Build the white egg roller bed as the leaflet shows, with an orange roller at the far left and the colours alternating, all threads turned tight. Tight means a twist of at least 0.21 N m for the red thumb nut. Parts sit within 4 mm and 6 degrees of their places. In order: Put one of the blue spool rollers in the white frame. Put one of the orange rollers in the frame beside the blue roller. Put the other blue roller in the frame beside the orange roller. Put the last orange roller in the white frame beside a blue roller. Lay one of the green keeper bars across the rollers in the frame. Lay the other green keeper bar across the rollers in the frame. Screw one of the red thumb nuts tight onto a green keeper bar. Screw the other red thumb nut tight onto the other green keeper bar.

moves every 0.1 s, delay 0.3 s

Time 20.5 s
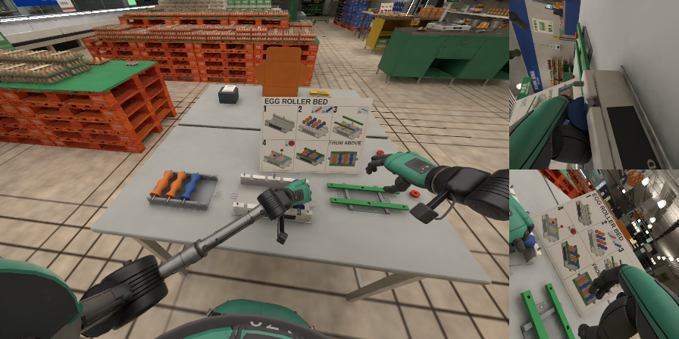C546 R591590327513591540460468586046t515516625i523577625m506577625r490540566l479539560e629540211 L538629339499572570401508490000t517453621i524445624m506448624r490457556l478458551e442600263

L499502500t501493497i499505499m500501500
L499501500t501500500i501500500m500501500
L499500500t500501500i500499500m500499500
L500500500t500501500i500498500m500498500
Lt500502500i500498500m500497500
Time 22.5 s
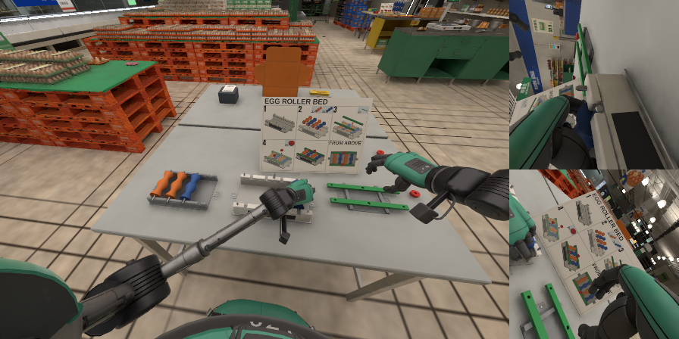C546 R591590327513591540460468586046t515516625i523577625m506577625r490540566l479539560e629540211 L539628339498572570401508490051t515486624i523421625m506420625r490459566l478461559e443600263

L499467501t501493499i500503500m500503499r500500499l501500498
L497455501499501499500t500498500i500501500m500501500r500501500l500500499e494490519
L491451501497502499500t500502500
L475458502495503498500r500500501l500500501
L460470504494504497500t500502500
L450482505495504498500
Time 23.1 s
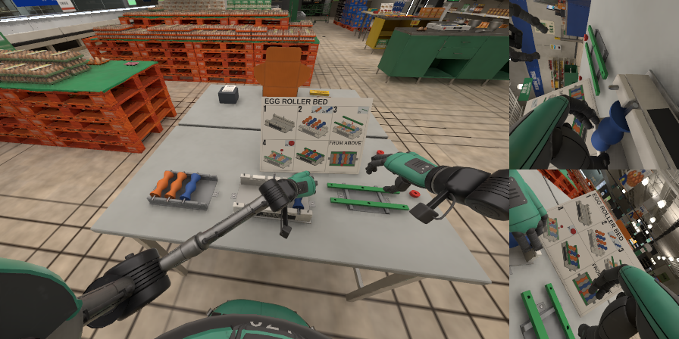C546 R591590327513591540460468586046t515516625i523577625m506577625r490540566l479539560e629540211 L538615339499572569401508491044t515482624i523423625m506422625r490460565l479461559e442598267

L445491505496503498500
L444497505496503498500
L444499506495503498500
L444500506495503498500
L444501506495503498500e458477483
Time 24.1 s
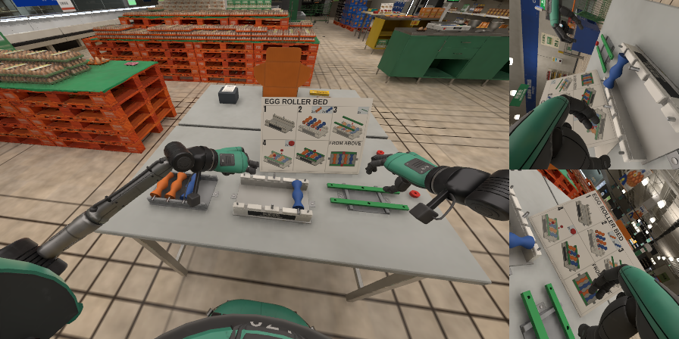C546 R591590327513591540460468586046t515516625i523577625m506577625r490540566l479539560e629539211 L488601343514582555401515501048t515485624i523422625m506422625r490460566l479461560e398579263

L446499505495503498500
L446500505495503499500
L445500505495503499500
L445500505495503499500
L446501505495503499500
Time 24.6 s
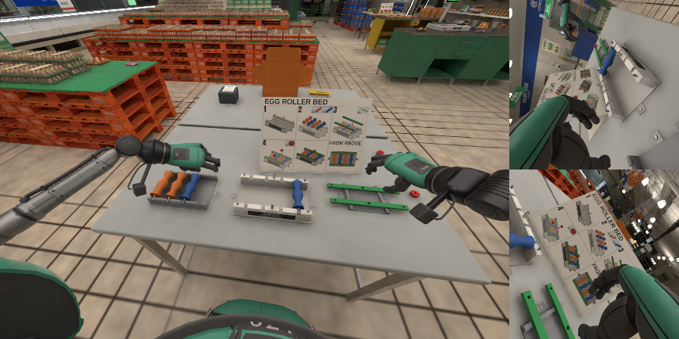C546 R591590327513591540460468586046t515516625i523577625m506577625r490540566l479539560e629539211 L458601346519586548402519506048t515485624i523422625m506422625r490460566l479461560e385566254

L446504505495503499500
L447508505495503499500
L453516504494503499500
L461525503493504499500
L478529502494503500500
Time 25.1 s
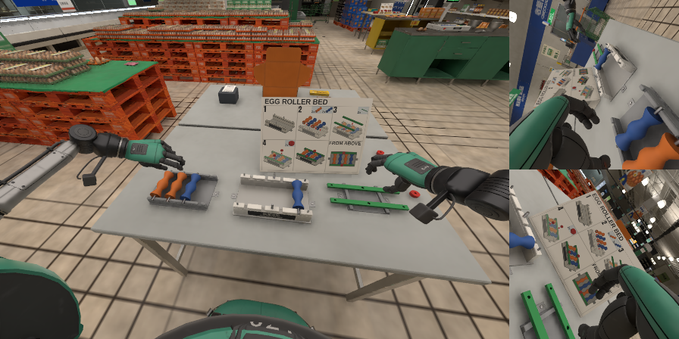C546 R591590327513591540460468586046t515516625i523577625m506577625r490540566l479539560e629539211 L428602349524589539403522510048t515485624i523422625m506422625r490460566l479461560e383563254

L493527501496502500500
L500517500
hold
hold
hold
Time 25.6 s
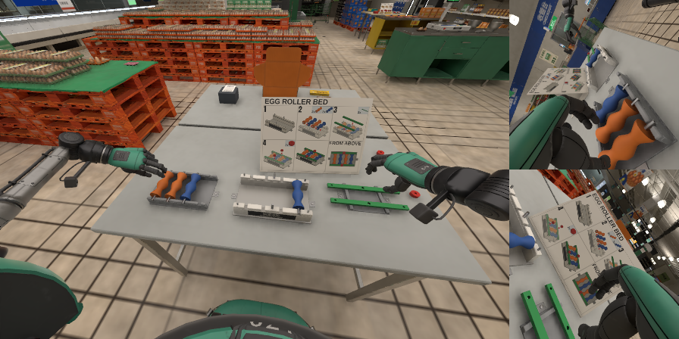C546 R591590327513591540460468586046t515516625i523577625m506577625r490540566l479539560e629539211 L411613350529591530404526513048t515485624i523422625m506422625r490460566l479461560e389567262

L500507500500500501500
L500513500
L500516500
L500516500
L500514500
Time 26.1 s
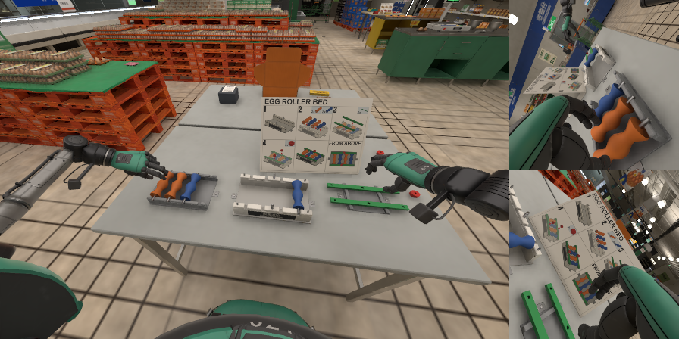C546 R591590327513591540460468586046t515516625i523577625m506577625r490540566l479539560e629539211 L411616350528591530404525513048t515485624i523422625m506422625r490460566l479461560e390568262

L501512500
L500511500
L500508500
L500504500
hold
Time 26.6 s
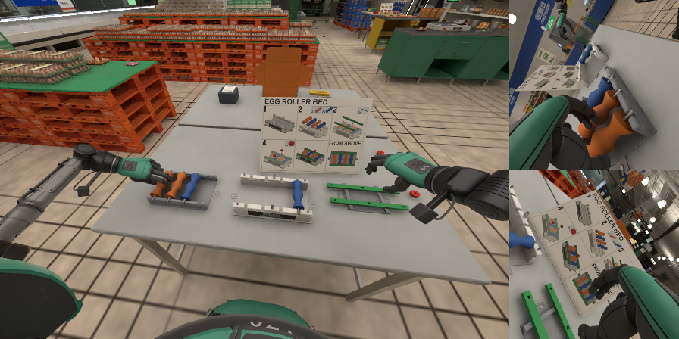C546 R591590327513591540460468586046t515516625i523577625m506577625r490540566l479539560e629539211 L411624350528591530404525513048t515485624i523422625m506422625r490460566l479461560e392571264

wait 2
Lt500495500i500505500m500505500
L500500500500499500500
Lt500495500m500505500
L500500500500500500500t500496500i500504500m500505500
L500499500t500496500i500504500m500505500
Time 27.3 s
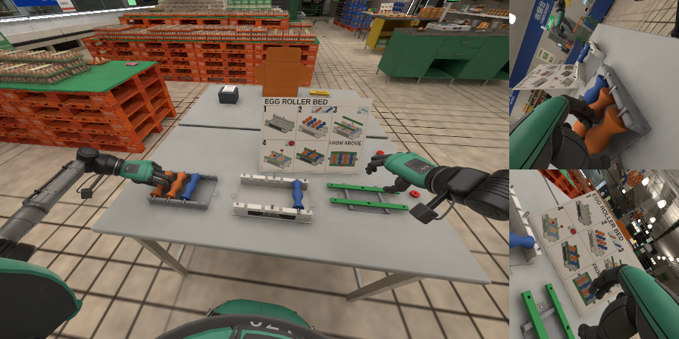C546 R591590327513591540460468586046t515516625i523577625m506577625r490540566l479539560e629539211 L411626350528591530404525513046t515484624i523423625m506423625r490460566l479461560e393571264

Lt500496500i500504500m500505500
Lt500501500i500499500m501500500
Lt500492499i500503500m500503499r500500499l500500499
Lt501483496i499507498m500507497r500500497l501500497
Lt502478494i499510497m499510496
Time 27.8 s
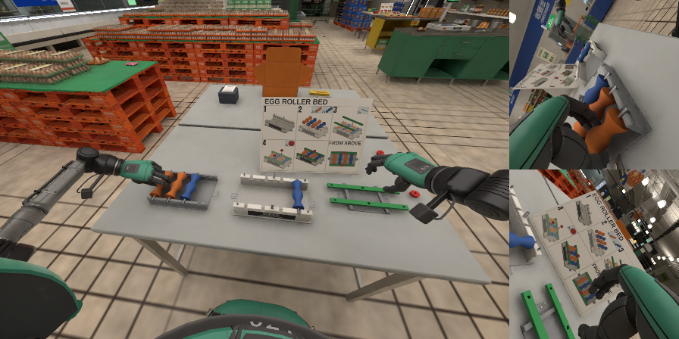C546 R591590327513591540460468586046t515516625i523577625m506577625r490540566l479539560e629539211 L411626350527591530404525513034t515479625i523430625m506430626r490460566l479461560e393572264

Lr500500497l501499497
Lt501479495i499511498m500511497r500500497l501500497
Lr500500497l500500498
L500497499r500500497l500500498
L500485499
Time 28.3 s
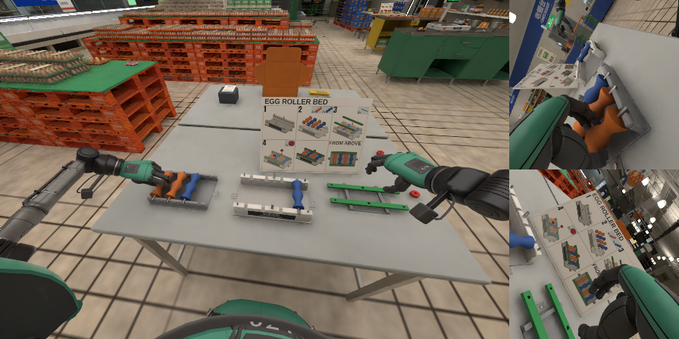C546 R591590327513591540460468586046t515516625i523577625m506577625r490540566l479539560e629539211 L411626350527591530404525513031t515476624i524430625m506431625r490460563l479461556e393572264

L501471500t502479494r500499497l500499498e489488495
L509461499
L519459497
L533469495r499499498l500499499
L543481494
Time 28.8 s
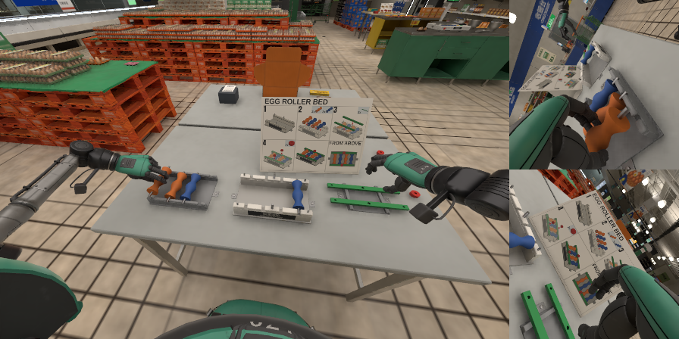C546 R591590327513591540460468586046t515516625i523577625m506577625r490540566l479539560e629539211 L412618350527592530404524513031t515477624i524431625m506431625r491459558l479460553e390569262

L549490493
L550495494e501503497
L550499493r500498499l500499499e503505500
L550499493e505508503
L551500493e508510505
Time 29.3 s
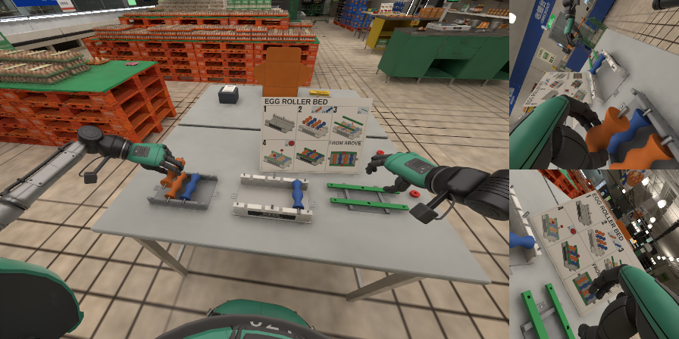C546 R591590327513591540460468586046t515516625i523577625m506577625r490540566l479539560e629539211 L433606347527592530404524513031t516476624i524430625m506431625r490458556l478459552e387567258

L551499494e510510507
L550499494e512510509
L550500493e514512511
L550499493e515512512
L550499493
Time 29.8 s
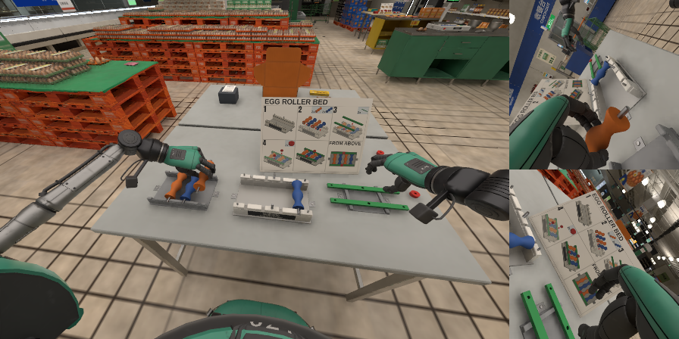C546 R591590327513591540460468586046t515516625i523577625m506577625r490540566l479539560e629539211 L461606343527592530404524513031t516476624i524430625m506431625r490457556l478458551e390571260

L550499493
L551499493
L551499493
L550499493
L550501493
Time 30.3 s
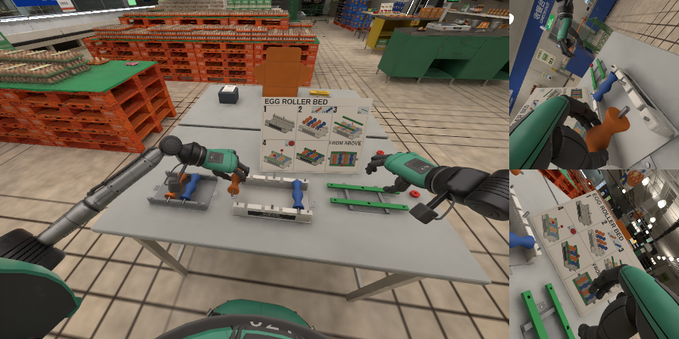C546 R591590327513591540460468586046t515516625i523577625m506577625r490540566l479539560e629539211 L489606340527592530404524513031t516476624i524430625m506431625r490457556l478458551e399577267

L549505493
L544511494
L536518495
L522521497
L508522498
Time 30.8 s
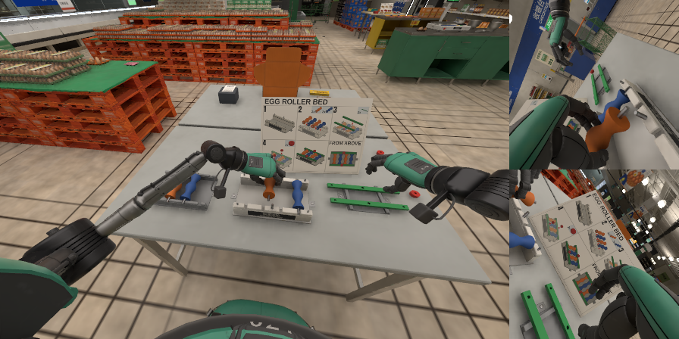C546 R591590327513591540460468586046t515516625i523577625m506577625r490540566l479539560e629539211 L516608336527591530404525513031t516476624i524430625m506431625r490457556l478458551e415584275

L500514499
hold
hold
hold
L500502500
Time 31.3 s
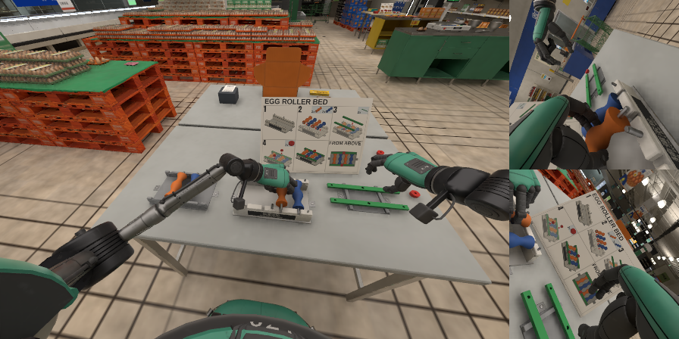C546 R591590327513591540460468586046t515516625i523577625m506577625r490540566l479539560e629539211 L524617335528591530404525513031t516476624i524430625m506431625r490457556l478458551e423588275

L500506500501501500500
L500507500
L500507500
L500506500
L500506500
L500504500
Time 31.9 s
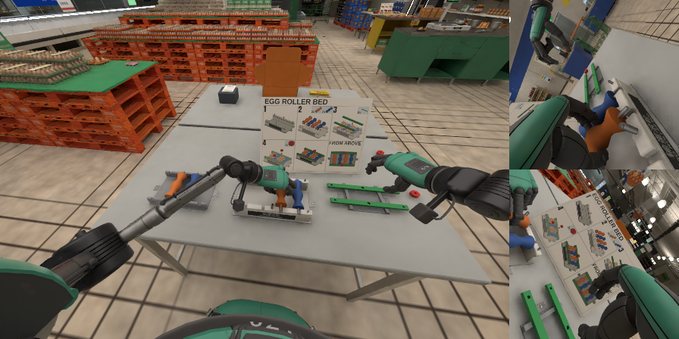C546 R591590327513591540460468586046t515516625i523577625m506577625r490540566l479539560e629539211 L524619335528591531404525514031t516476624i524430625m506431625r490457556l478458551e423588275

L500503499
hold
hold
L500500500
hold
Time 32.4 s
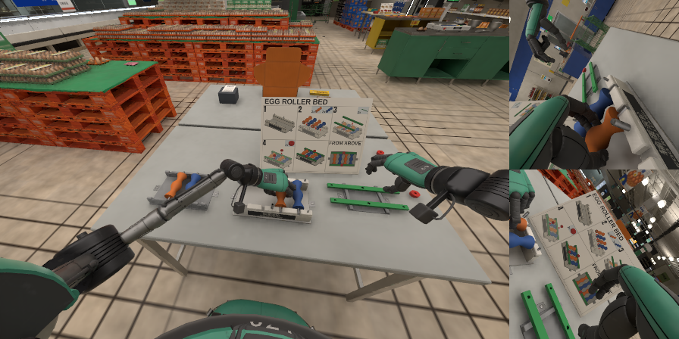C546 R591590327513591540460468586046t515516625i523577625m506577625r490540566l479539560e629539211 L524622335528591531404525514031t516476624i524430625m506431625r490457556l478458551e423589274

Lt501484496i499508498m500508497
L500500500500499500500t500495499i500503499m500503499
Lt500501500i500499500m500499500
L500499500t500501500i500499500m500499500
Lt500501500i500498500m500498500
Lt500502500i500498500m500498500
L500497500t500505500i500495500m500494500r500501501l500501501
L500485499t500506500i499494500m500493500r500501502l501503503
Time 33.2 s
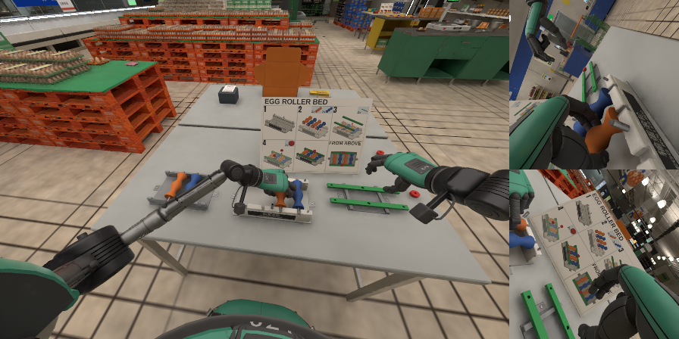C546 R591590327513591540460468586046t515516625i523577625m506577625r490540566l479539560e629539211 L524622335528591531404525513035t516479625i524429625m506429626r490457556l478458551e423589274

L497472500500501502500m500495500r500502506l501502505
L485467502500501506500r500501504l500501503
L471470504501500509500r500501507l500499504
L460479505501500510500r500501505l500500503
L454488506500500508500r500501503
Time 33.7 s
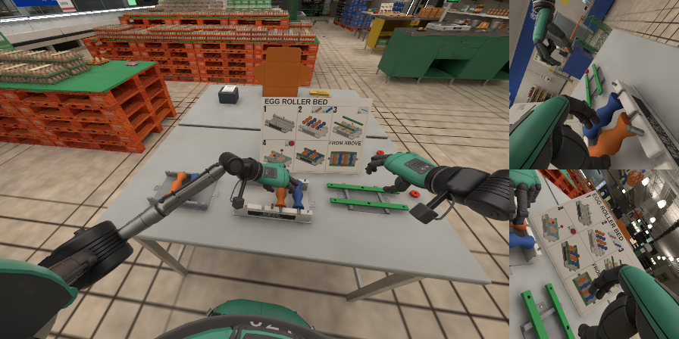C546 R591590327513591540460468586046t515516625i523577625m506577625r490540566l479539560e629539211 L523614335526592531404523514048t515485624i523422625m506422626r490459560l478460554e422587276

L451495507500500507500r500500502l500500501
L450499506500500507500r500500501l501500501
L451500506500500508500
L451500507501500508500
L451500507501500508500l500501501
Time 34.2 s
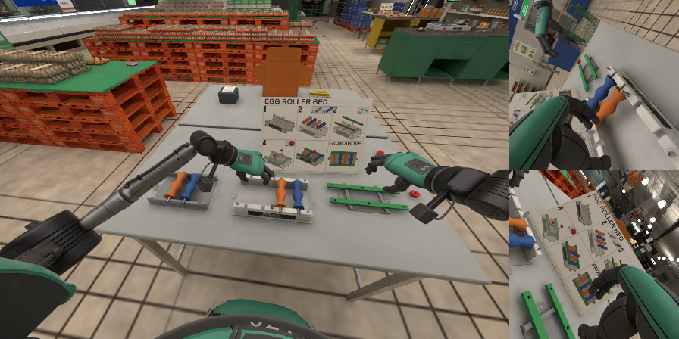C546 R591590327513591540460468586046t515516625i523577625m506577625r490540566l479539560e629539211 L499606338511594532401507514049t515485624i523422625m506422626r490460566l478460558e410579277

L451500506500500508500
L451500506501500508500
L450500506501500508500
L451500507501500507500
L452503507500500506500
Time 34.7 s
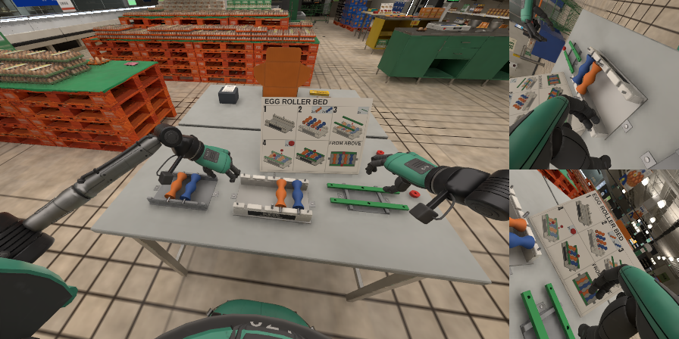C546 R591590327513591540460468586046t515516625i523577625m506577625r490540566l479539560e629539211 L471607342498594534401492514049t515485624i523422625m506422626r490460566l479461559e396570271

L454507506501500507500
L461512505501500508500
L476517503501500507500
L490519501501500505500
L498512500500499503500
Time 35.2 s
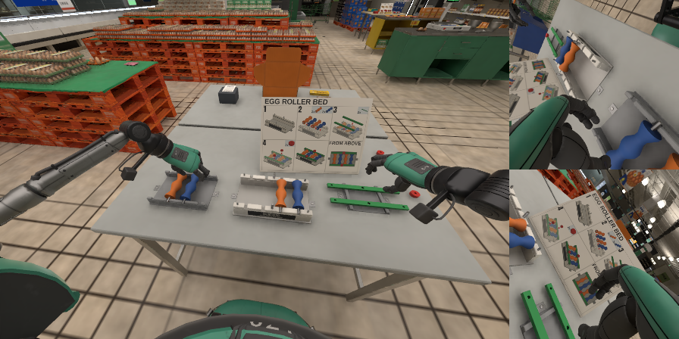C546 R591590327513591540460468586046t515516625i523577625m506577625r490540566l479539560e629539211 L445609345485592536403479514049t515485624i523422625m506422626r490460566l478461559e387562264

hold
hold
hold
L500500500
L500503500
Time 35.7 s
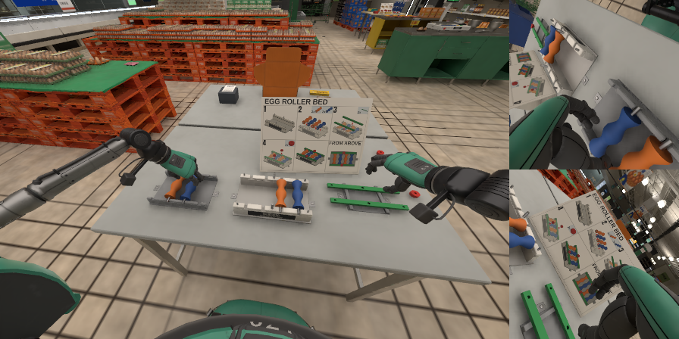C546 R591590327513591540460468586046t515516625i523577625m506577625r490540566l479539560e629539211 L440615346479591536405473513049t515485624i523422625m506422626r490460566l478461559e387562263

L500509500
L501514500500501500500
L500516500
L500515500
L500513499
L500511499
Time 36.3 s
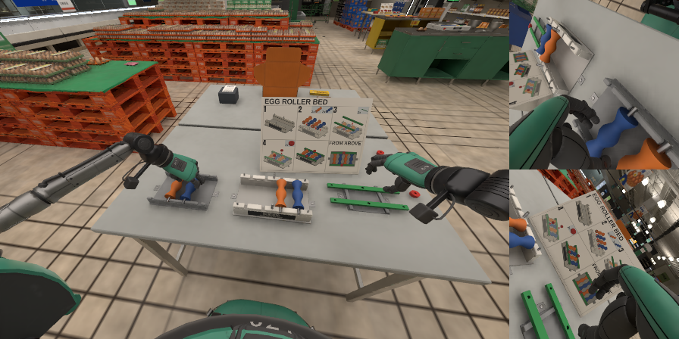C546 R591590327513591540460468586046t515516625i523577625m506577625r490540566l479539560e629539211 L440619346480591536405473514049t515485624i523422625m506422626r490460566l478461559e387563263

L500509500
L500506500
L500503500
hold
hold
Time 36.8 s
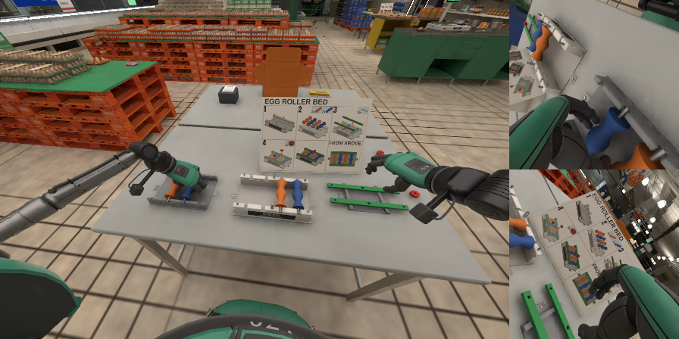C546 R591590327513591540460468586046t515516625i523577625m506577625r490540566l479539560e629539211 L440626346480591536405473514049t515485624i523422625m506422626r490460566l478461559e388566263

Lt499500500
Lt499495500i500505500m500506500
L500499500500499500500t500495500
Lt500495500i500505500m500506500
Lt500496500i500505500m500506500
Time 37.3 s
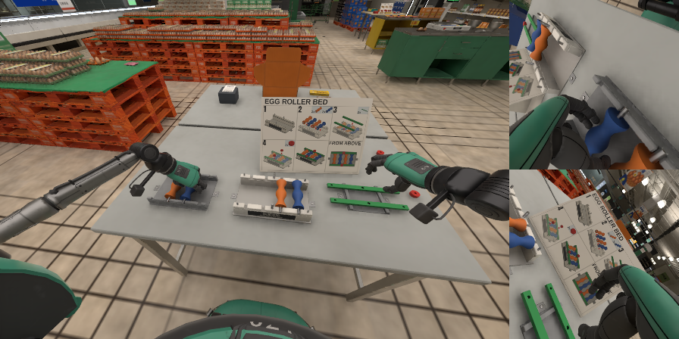C546 R591590327513591540460468586046t515516625i523577625m506577625r490540566l479539560e629539211 L440626346480591536405473514048t515485624i523422625m506422626r490460566l478461559e388566263

Lt500496500i500505500m500506500
Lt500496500i500505500m500501500
Lt500496499i500502499m500503498
Lt501488497i499505498m500507497r500500498l500499498
Lt501485496i499507498m500509497r500500497l501500497
Lr500500497l501499497
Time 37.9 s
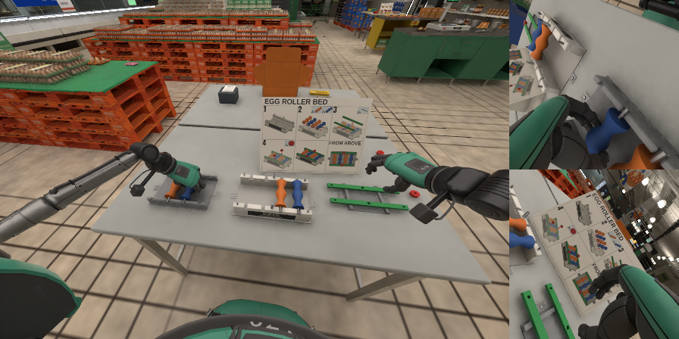C546 R591590327513591540460468586046t515516625i523577625m506577625r490540566l479539560e629539211 L440626346480591536405473513034t515479625i524430626m506430626r490460566l478461559e388566263

Lt501486497r500500497l501499498
Lr500500497l501499498
Lr500500497l500500498
hold
L500491500r500500497l500500498
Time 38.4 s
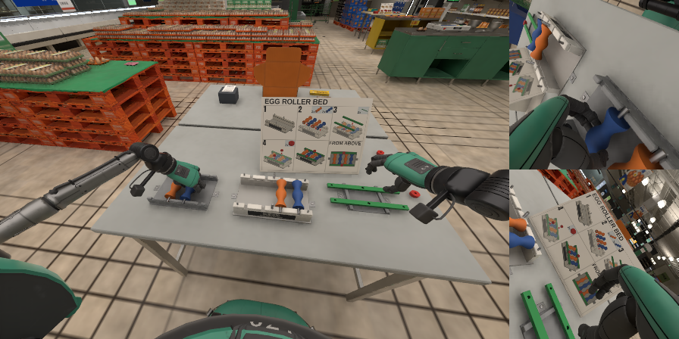C546 R591590327513591540460468586046t515516625i523577625m506577625r490540566l479539560e629539211 L440626346479591536405473513032t515477624i524430625m507430625r490460563l479460556e388566263

L500477499
L505465499500501497500
L513459498499501492500t501485497i499508499r500499498l500499498
L526464497498500490500t501483496i499509498m499510497
L539475495498500490500t501480495i499510498m499511497
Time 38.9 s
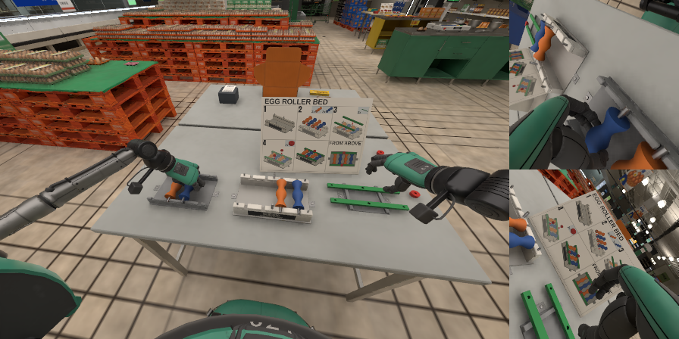C546 R591590327513591540460468586046t515516625i523577625m506577625r490540566l479539560e629539211 L440622346479591536405473513032t515477624i524430625m507430625r490460559l479460553e388564263

L547486494499500490500r499499499l500499500
L549494493499500491500l500499500
L550498494499500492500r499498499
L550499493499500492500
L550500493499500491500
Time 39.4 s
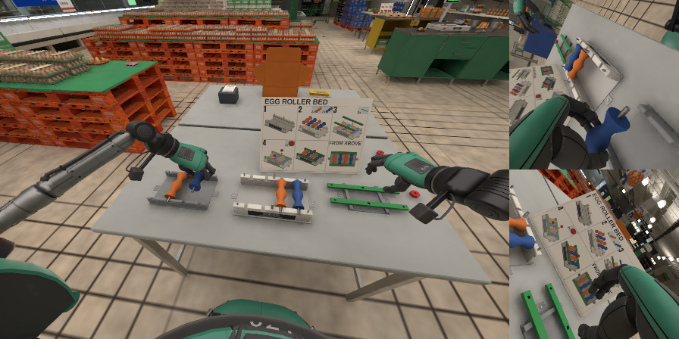C546 R591590327513591540460468586046t515516625i523577625m506577625r490540566l479539560e629539211 L457606344495594534402490514031t515477624i524431625m506431626r490459557l478459551e390565266

L550500493499500491500e520514511
L550501493499500492500
L550502493499500492500
L546507494500500491500
L540515494500500490500
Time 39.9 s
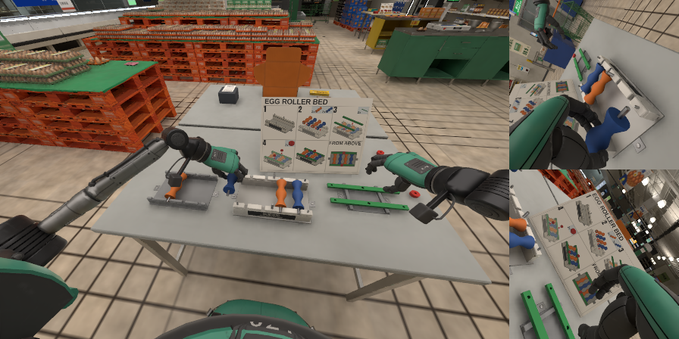C546 R591590327513591540460468586046t515516625i523577625m506577625r490540566l479539560e629539211 L485606340510594532401505514031t515477624i524431625m506431626r490457556l478458551e400574272

L529521495499500491500
L514523498499500493500
L503519499500500496500
L499509500
hold
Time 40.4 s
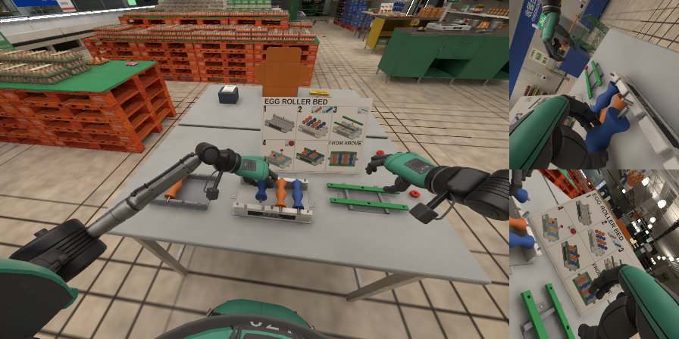C546 R591590327513591540460468586046t515516625i523577625m506577625r490540566l479539560e629539211 L509612337525592530403521514031t515477624i524431625m506431626r489457556l478458551e412583274

hold
hold
L500502500
L500505500
L500507499
L500507499
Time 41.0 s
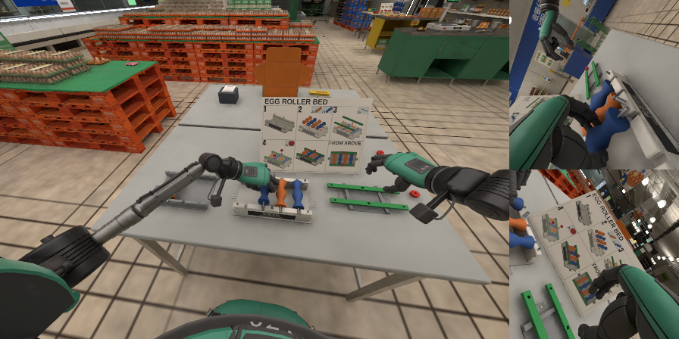C546 R591590327513591540460468586046t515516625i523577625m506577625r490540566l479539560e629539211 L510617337528591530404525514031t515477624i524431625m506431626r489457556l478458551e413585272

L500506500
L500505500
L500505500
L499504500
hold
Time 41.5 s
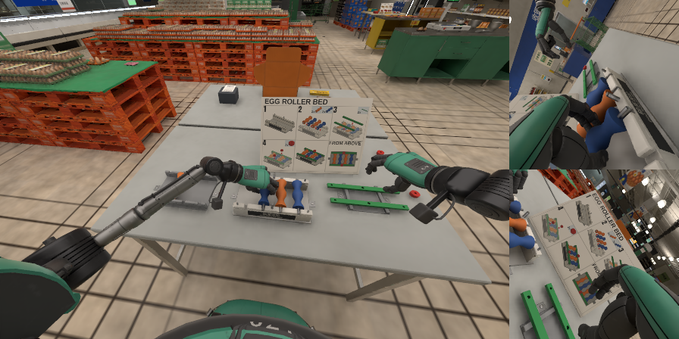C546 R591590327513591540460468586046t515516625i523577625m506577625r490540566l479539560e629539211 L510620337528591530404525514031t515477624i524431625m506431626r489457556l478458551e414586271

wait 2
Lt500489498i499505499m500505498
Lt500499500i500501500m500501500
Lt500501500i500499500m500499500
L500499500t500501500i500498500m500498500
Lt500501500i500498500m500498500
L500497500t500502500i500497500m500497500
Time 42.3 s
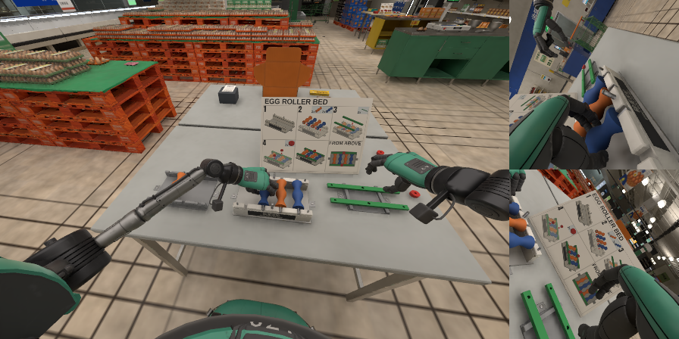C546 R591590327513591540460468586046t515516625i523577625m506577625r490540566l479539560e629539211 L510622337528591530404525514034t515479624i524430626m506430626r489457556l478458551e414586271

L500485499t500507500i500493500m500493500r500501504l501502502
L497473500500500502500t500505500i500494500l500501503
L485468502501500505500r501503504l501502505
L472470503501500508500r500501505l500501504
L460479505500500509500r500501505
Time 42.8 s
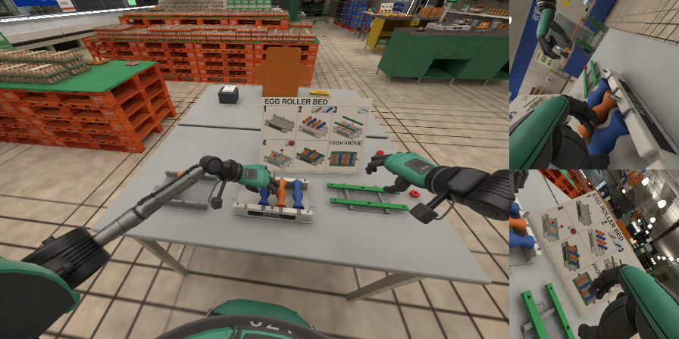C546 R591590327513591540460468586046t515516625i523577625m506577625r490540566l479539560e629539211 L510618337528591530404525514045t515484624i524424626m506424626r490458558l478459552e413586271

L453489506500500507500r500500504l500500502
L451496507500500506500
L451499506501500507500l501500502
L451499506501500507500r500500501
L451499507501500507500
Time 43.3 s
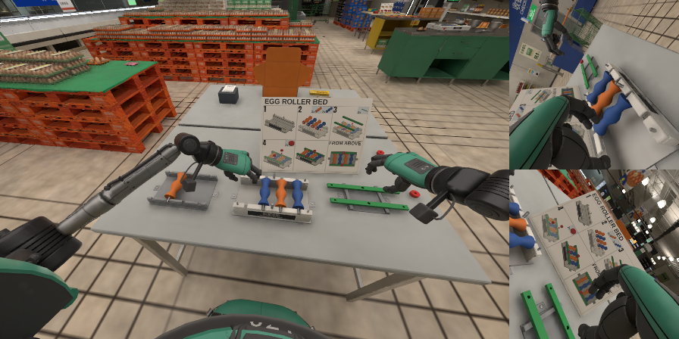C546 R591590327513591540460468586046t515516625i523577625m506577625r490540566l479539560e629539211 L490607339515594531402511514049t515485624i524422626m506422626r490460565l478460557e403577272

L451500507500500507500l500501501
L451500507500500507500
L451500506501500507500
L451500506501500507500
L451501506501500506500
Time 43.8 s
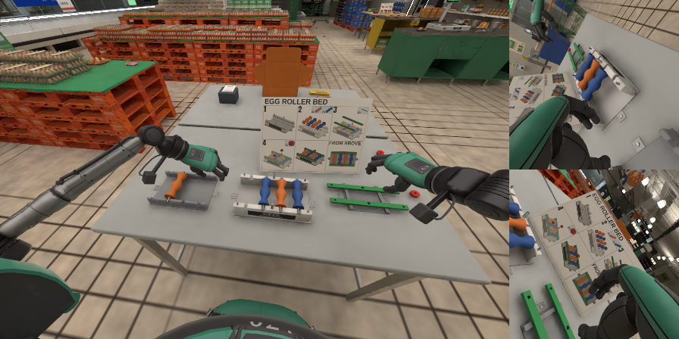C546 R591590327513591540460468586046t515516625i523577625m506577625r490540566l479539560e629540211 L463606343503594533401499514049t515485624i524422626m506422626r490460566l479461559e392568266

L451503507500500506500
L454506506501500507500
L461511505501499507500
L476517503501499506500
L490519502501500505500
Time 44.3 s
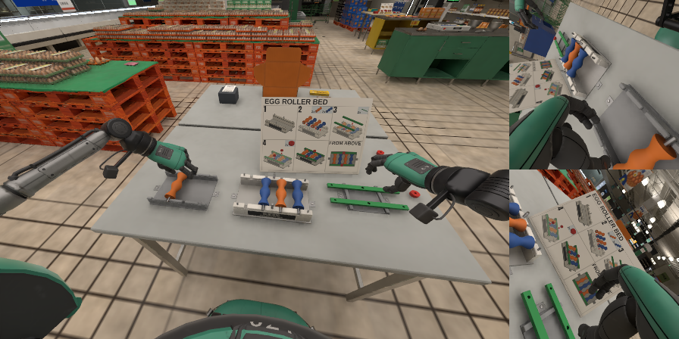C546 R591590327513591540460468586046t515516625i523577625m506577625r490540566l479539560e629540211 L435607347492594535402487514049t515485624i524422626m506422626r490460566l478461560e385560261

L497513500
L500504500
hold
hold
hold
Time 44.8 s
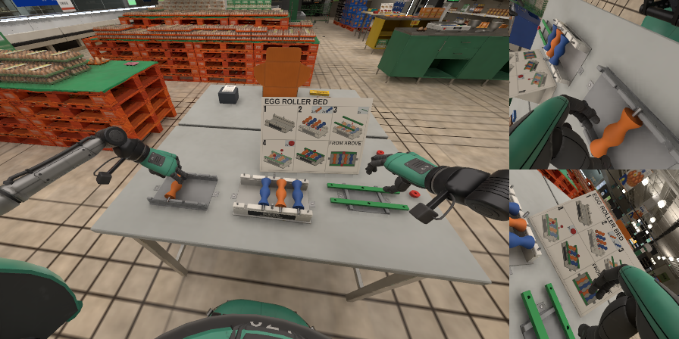C546 R591590327513591540460468586046t515516625i523577625m506577625r490540566l479539560e629539211 L426615348485592536403479514049t515485624i524422626m506422626r490460566l478461560e383559259

hold
hold
L501499499
hold
L500500500
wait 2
L500506500
L500512500
